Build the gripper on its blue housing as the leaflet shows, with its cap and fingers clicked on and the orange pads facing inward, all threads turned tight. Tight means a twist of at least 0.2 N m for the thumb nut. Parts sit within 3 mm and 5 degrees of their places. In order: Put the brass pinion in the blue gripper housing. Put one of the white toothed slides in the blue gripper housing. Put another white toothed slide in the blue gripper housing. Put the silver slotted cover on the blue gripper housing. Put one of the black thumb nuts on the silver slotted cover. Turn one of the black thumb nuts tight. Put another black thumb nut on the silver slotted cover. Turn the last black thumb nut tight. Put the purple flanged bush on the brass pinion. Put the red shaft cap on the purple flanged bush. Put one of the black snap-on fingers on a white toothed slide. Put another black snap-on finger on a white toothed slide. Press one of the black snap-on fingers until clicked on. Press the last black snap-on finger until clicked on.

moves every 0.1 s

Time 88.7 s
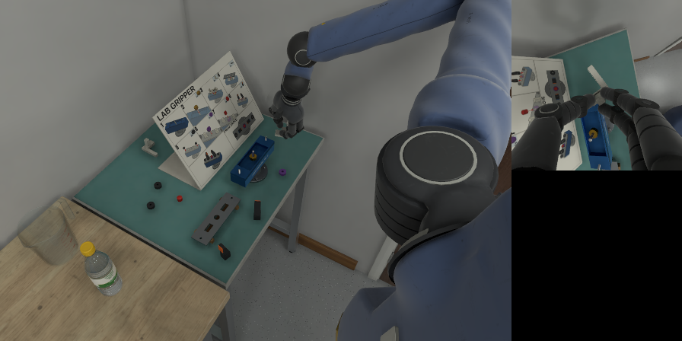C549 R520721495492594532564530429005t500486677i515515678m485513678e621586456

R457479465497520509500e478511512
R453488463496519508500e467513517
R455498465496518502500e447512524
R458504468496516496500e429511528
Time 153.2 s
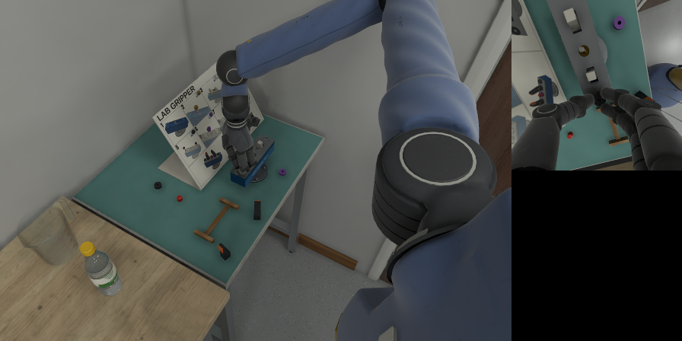C549 R485733463500600499554500416009t500485676i515515677m485517677e580596471

R502501498500548500500t500503499
R502500498500548499500
R501501498500549500500
R501501498500548500500
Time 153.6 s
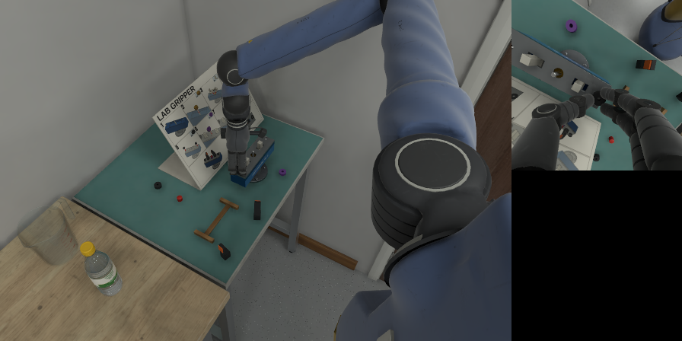C549 R486734463500600500486500401009t500484676i515515677m485517677e581597471

R501500498500548500500e502510500
R501501498500549500500
R501501497500549500500e501507500
R500501497500548500500
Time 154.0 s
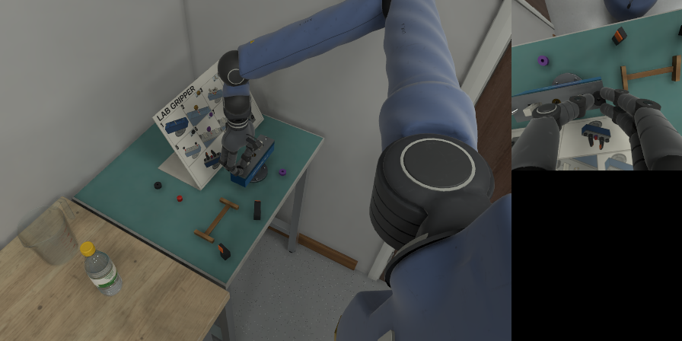C549 R486734463500600500424500436009t500484676i515515677m485517677e583599470

R500501497500548500500
R500500497500548500500
R500500497500549500500
R499501497500549500500
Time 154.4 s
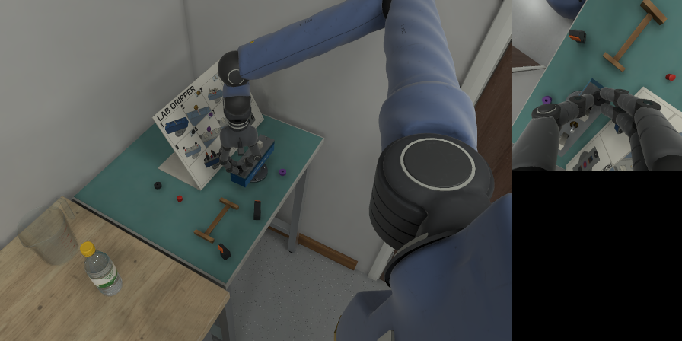C549 R487734462500600499400500503009t500484676i515515677m485517677e583600470

R499501498501548500500
R499500498501548500500
R499500498500548500500
R499501498500549501500
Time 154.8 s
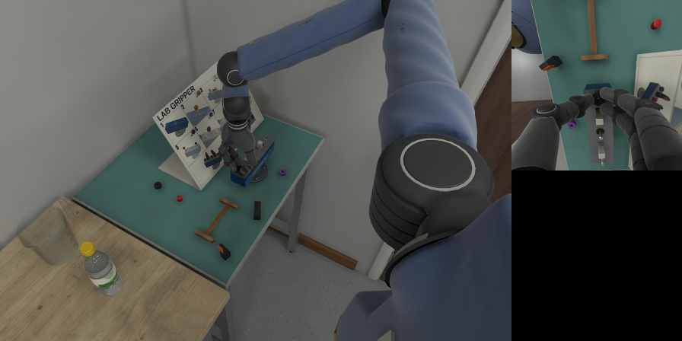C549 R486734462500600499427501568009t500484676i515515677m485517677e582600470

R499500498500549501500
R499500499500536500500
R499501499500517500500
hold
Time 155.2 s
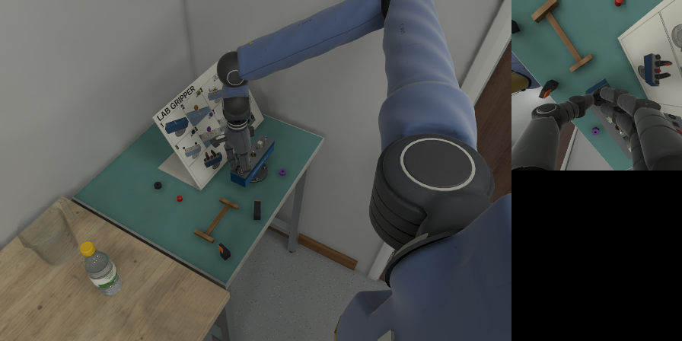C549 R486734462500600499461501592009t500484676i515515677m485517677e582600470

hold
R500495500t500503499
R500491500500496500500t500501500m500499500
R501492499500480500500t500499500i500501500m500501500
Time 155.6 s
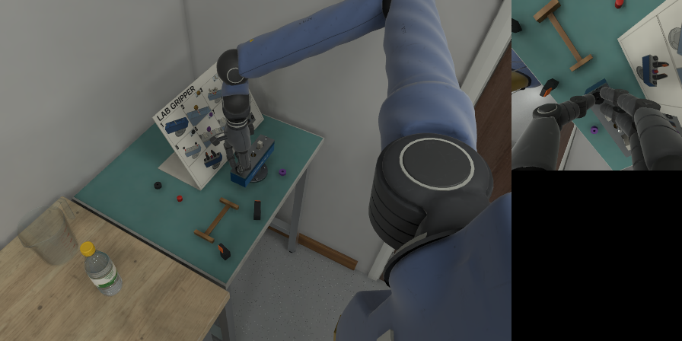C549 R486732462500600499459501591007t500486675i515514677m485516677e583599470

R501495499500462500500t500492501i500506501m500506501e499497501
R502497499500453500500t500492501m500505501e497498500
R501498499500452500500i500506501
R502499500500451500500t500497500m500502500
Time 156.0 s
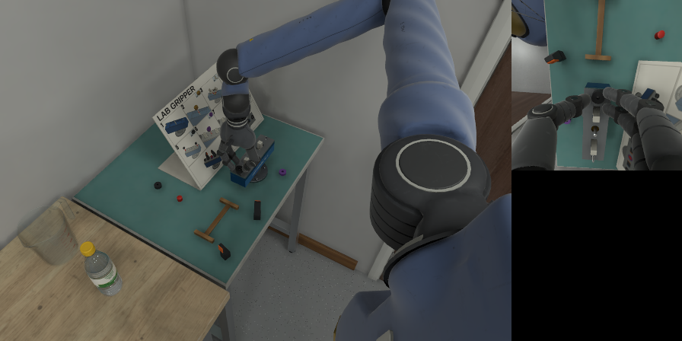C549 R486731462500600499409501542020t500478677i515520678m485521678e582598470

R501498501500452501500e497498500
R501499500500452500500
R501498500500452500500
R501499500500453500500e497496501
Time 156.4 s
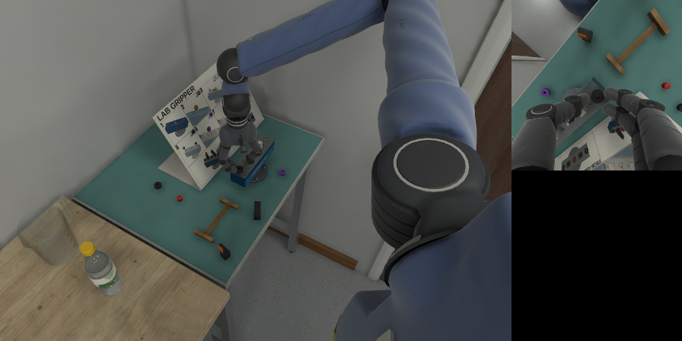C549 R486731463500600499402500480022t500477676i515521678m485522678e582596471

R500499500500452501500
R500498500500453501500e497498500
R501499500500453500500
R500498500500452500500
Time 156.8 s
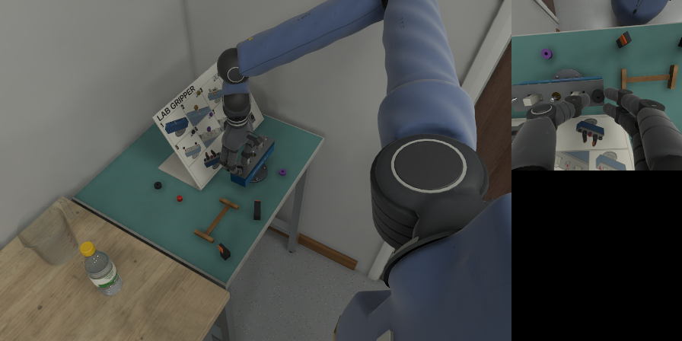C549 R486731463500600499446500416022t500477676i515521678m485522678e581594471

R499498499500452500500e495498501
R500499499500452500500
R500498499500452500500
R501499499500452500500e497497501
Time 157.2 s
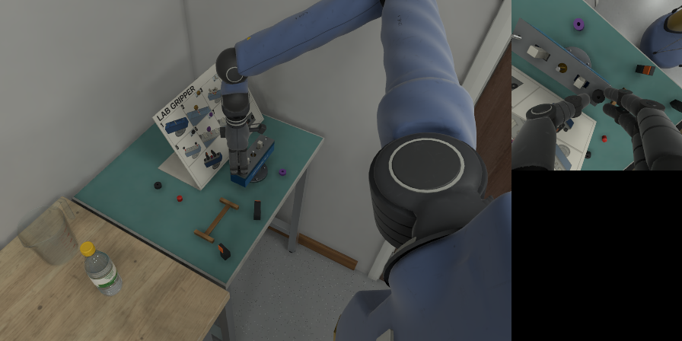C549 R485731463500600499515499401022t500477676i515521678m485522678e580592471

R499498498500452500500
R499498498500452501500
R500499498500453500500e496499500
R500498498500453500500
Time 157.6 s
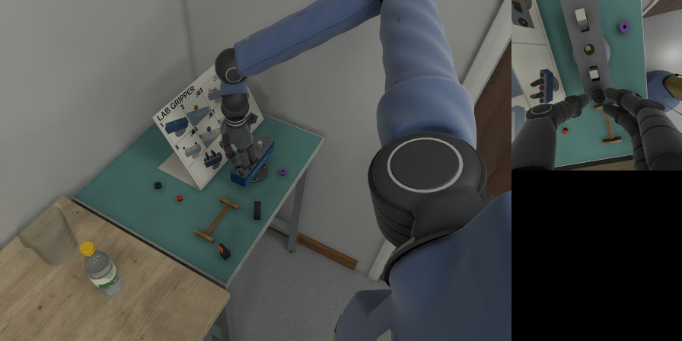C549 R485732463500600500576499435022t500477676i515521678m485522678e578591471

R501498498500452500500
R501498498500452501500e496498500
R501499497500452500500
R501498498500452500500
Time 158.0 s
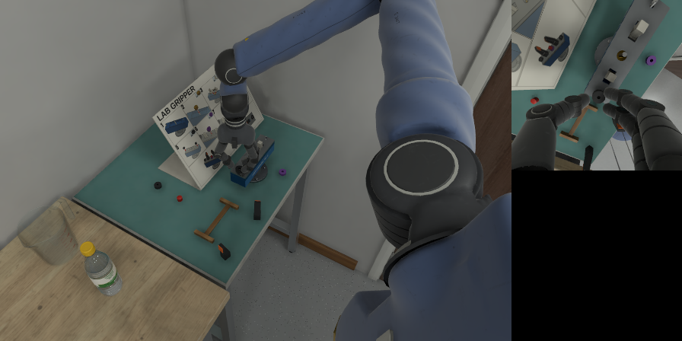C549 R485731462500600500600500501022t500477676i515521678m485522678e577590471

R501498498500452500500e496499500
R501499497499453500500
R501499497499452500500
R502498498500452501500e497498500
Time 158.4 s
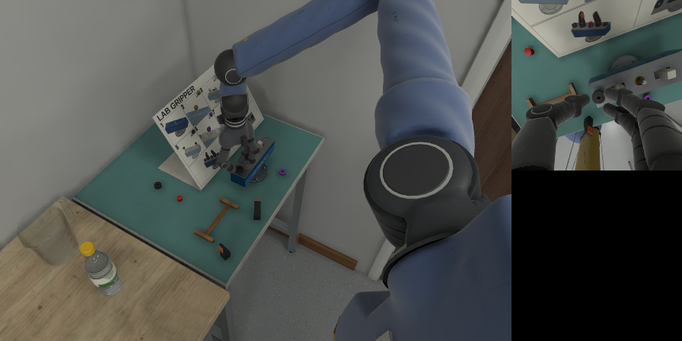C549 R485732462501600499574500567022t500477676i515521678m485522678e576588471

R502498498500452501500
R502498498500454500500
R502499499500468500500e497500500
hold
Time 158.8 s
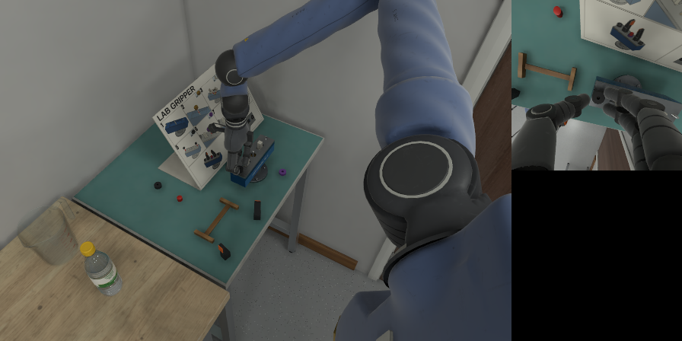C549 R485732462500600500529500596022t500477676i515521678m485522678e576587471

R501498499500498500500
hold
Rt500502500i500498500m500498500
R501503499t500505500i500496500m500496500
R501507499500501500500m500496500
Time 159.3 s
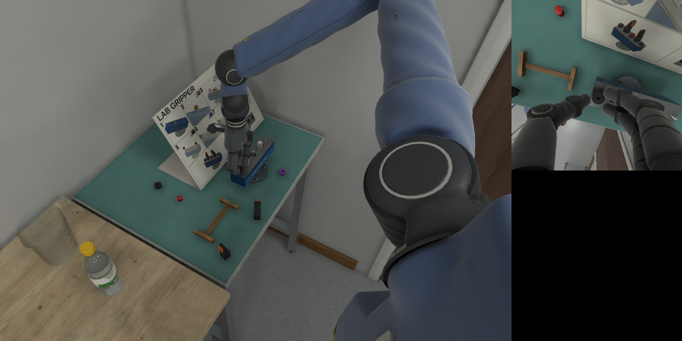C549 R485732462500600500529500596019t500479676i515520678m485520678e576587471

R501506499500516500500t500504500i500496500m500496500
R500502499500535500500t500504500i500496500m500496500
R500499499500546500500t500499500i500496500m500501500e502505501
R500499500501548500500t500501500i500499500m500499500
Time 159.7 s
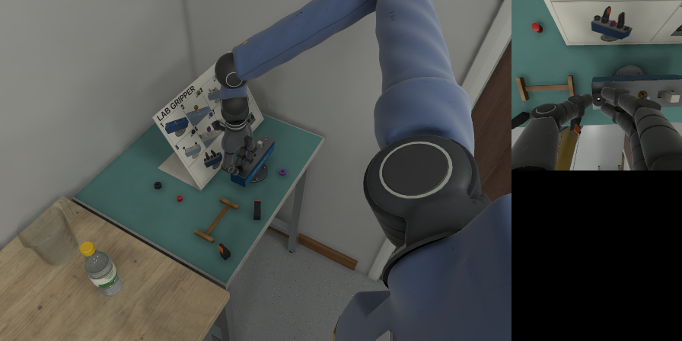C549 R485734462501600499565500576013t500482677i515517678m485518678e576588471

R500499500501549500500t500504498i500498498m500496498
R500499500500548500500t500505498i500499499e501506500
R500499500500548500500t500505498i500498499m500494498
R501499500501548500500m500495499
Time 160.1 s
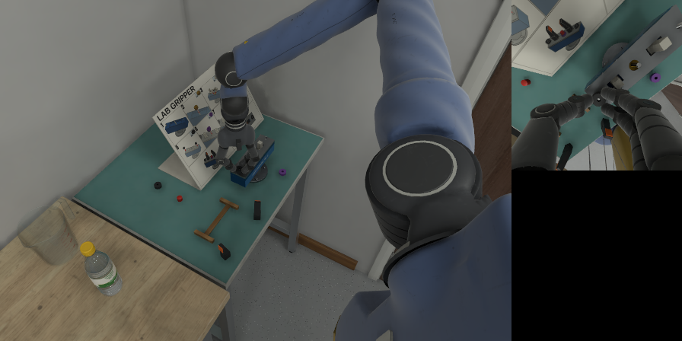C549 R485734462500600499599500513012t500482676i515516677m485519678e576590471

R501499499501547500500e500503501
R501499499500547500500
R501499499500548500500e501506500
R501499499500548500500
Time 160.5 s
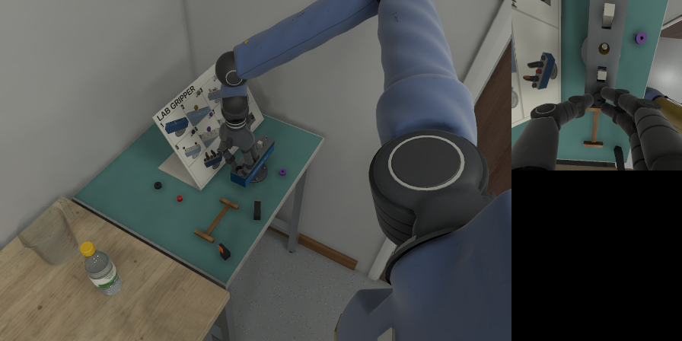C549 R485734463500600499588499453011t500483676i515516677m485518678e577591471

R501499499500547500500
R501499499500548500500
R501499499501548500500e500506500
R501499499501548500500
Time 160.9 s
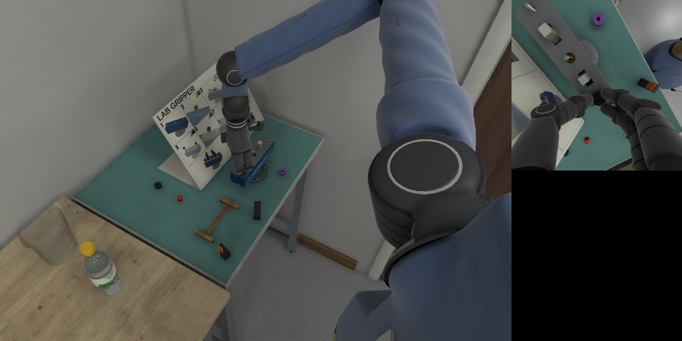C549 R485734463500600500527500404011t500483676i515516677m485517678e578593471

R501499499500548500500
R501499499500548500500e500504500
R501499498500548500500
R501499498500548500500
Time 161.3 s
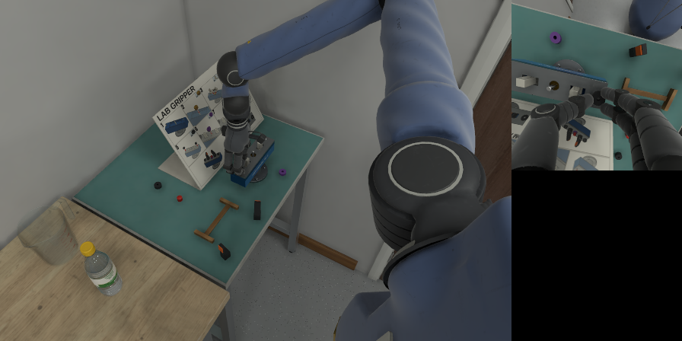C549 R486734463500600500457500410011t500483676i515516677m485517678e580594471

R501499498500548500500e501505501
R501499498500548500500
R500500498501550500500
R502501498501550500500i500499500e501506500
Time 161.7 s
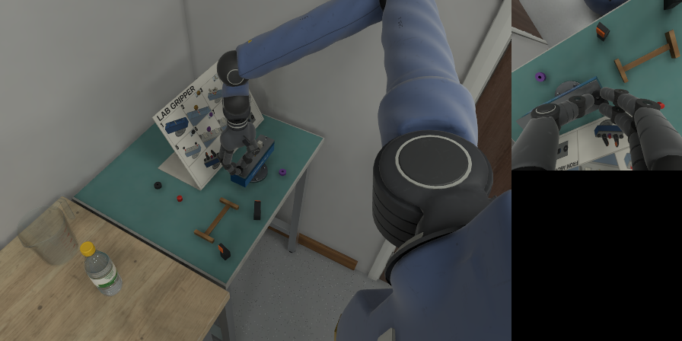C549 R486733463500600500408500460008t500484675i515515677m485515677e580595471

R501501498500547500500
R501500497500548500500e503506500
R500500497500548500500
R500500497500547500500e500506500
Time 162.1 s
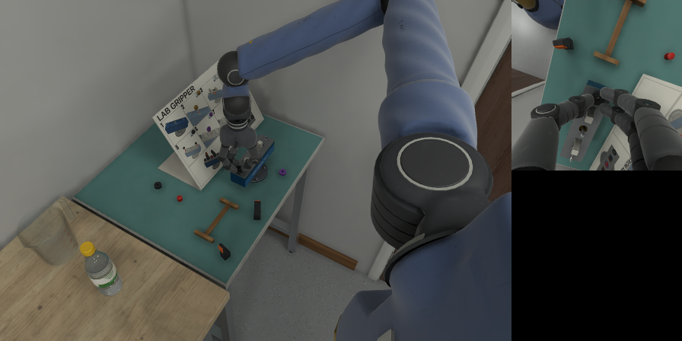C549 R486733462500600500404500530008t500484675i515515677m485515677e582597471

R500500497500548500500
R500500497500549500500
R499500497501547500500e499506501
R499500498501535500500
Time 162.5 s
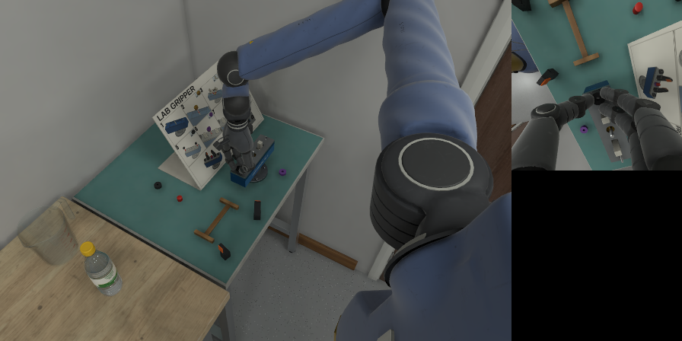C549 R486733462500600499440501580008t500484675i515515677m485515677e582599471

R500500498500517500500
hold
Rt500504499i500498499m500497499
Ri500497499
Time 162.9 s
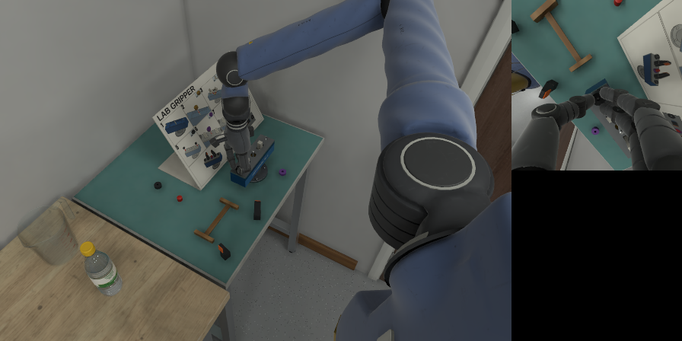C549 R486733462500600500461500592007t500486675i515514677m485515677e582600471

R500497499t500503499i500498499
R500493499t500499501i500501501m500500499
R501492499500487500500t500495501i500504501m500503500
R502494499500468500500t500493502i500505502m500504501
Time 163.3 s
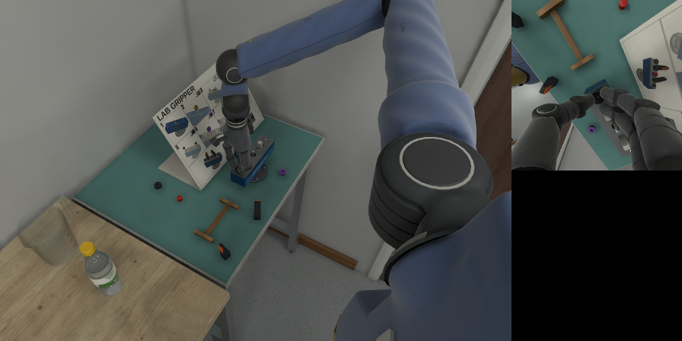C549 R486732462500600500448500586009t500484676i515516677m485516677e583599470

R502497499500455500500i500504501e501497501
R502498499500452500500
R501498500499452500500
R501499500499452500500e498497500
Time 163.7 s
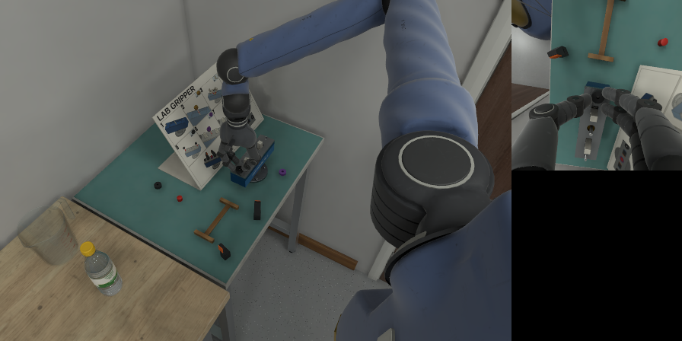C549 R486731462500600499405501531015t500480676i515518678m485518678e582597470

R501499500500452500500
R501498501500453500500
R500497500500452500500e496497501
R501499499500452500500
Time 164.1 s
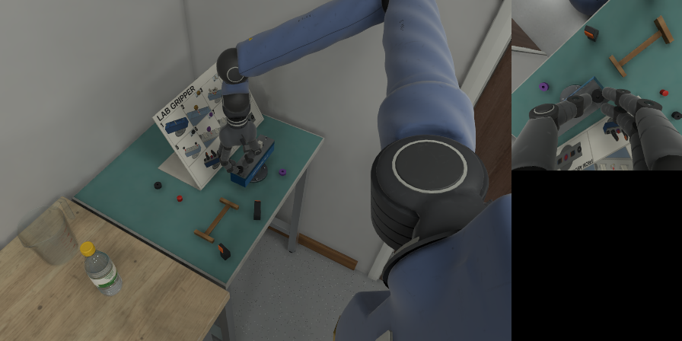C549 R486731463500600500408500461016t500480676i515518678m485518678e582596470

R500499500500453501500
R501499500500452500500e497496501
R500498500500452500500
R499498500500453500500e495498501
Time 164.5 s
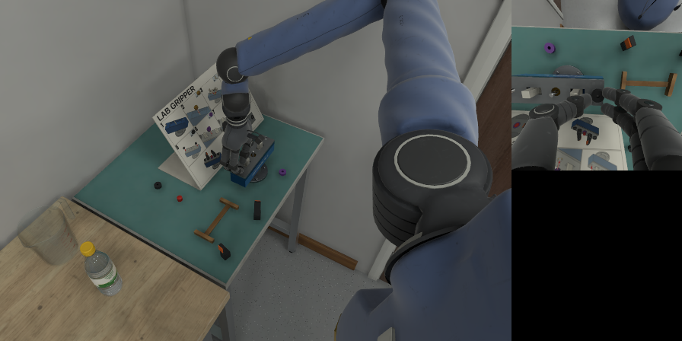C549 R486731463500600500456500410016t500480676i515519678m485518678e581594471

R500499500500452500500
R500498499500452500500
R500499498500452500500e497498500
R500498498500452500500
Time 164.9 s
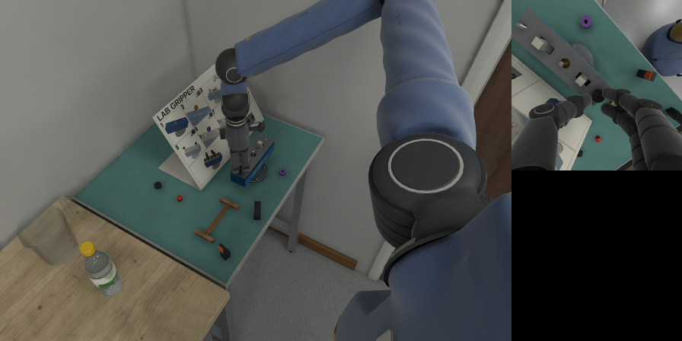C549 R485732463500600500525500403016t500480676i515519678m485518678e579592471

R500498499500453500500
R499497499499452501500e497496501
R500499498499452500500
R500499498500452500500e496498501
